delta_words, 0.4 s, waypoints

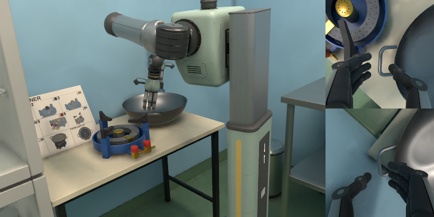R -68 523 2049, -18 98 0, -6 -1 -100, 36, tips 0 -27 145, 23 25 146, 0 26 147, -23 26 147. L -101 524 1585, -20 98 2, 8 0 100, 37, tips 0 28 145, 23 -26 147, 0 -26 146, -23 -26 146. Base. Camera 684, -2 32 95, 100 7 0

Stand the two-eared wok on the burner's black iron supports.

R down 24 tipaway 0 open 1t500500500i500500500m500500499r500500500 L down 22 away 2 open 1t500500500i500500500m500500500r500500500 B500500500
